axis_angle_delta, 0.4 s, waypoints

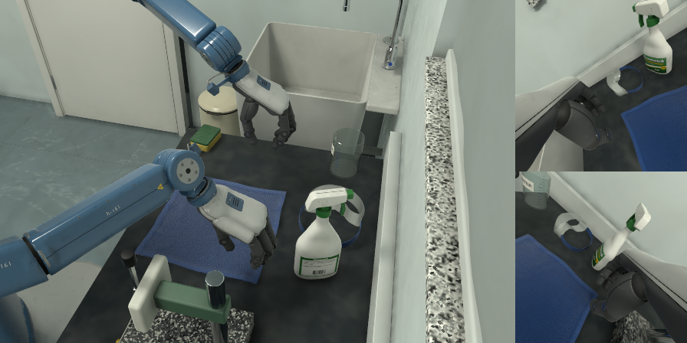R 503 -498 916, -1 2 -100, 80 -60 -2, 38, tips 22 37 176, 29 97 178, 6 96 178, -18 98 173, -39 101 155. L 700 -270 994, -3 2 -100, -79 61 4, 38, tips 22 -37 176, 29 -96 178, 6 -97 178, -17 -98 173, -39 -103 155. Camera 184 -1111 1775, 37 64 -67, 86 -51 0

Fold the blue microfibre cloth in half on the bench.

right position: 1.6 -1.4 -4.3; rotation: 0.01 0.03 -1.00 9.4; gripper: 4.0; thumb: 0.0 0.0 0.0; index: 0.0 0.0 0.0; middle: 0.0 0.1 0.0; ring: 0.0 0.0 0.0; little: 0.0 -0.1 0.0
left position: 1.5 -5.5 -11.9; rotation: -0.11 -0.05 -0.99 9.2; gripper: 3.9; thumb: 0.0 0.0 0.0; index: 0.0 0.0 0.0; middle: 0.0 0.0 0.0; ring: 0.0 0.0 0.0; little: 0.0 0.2 0.0
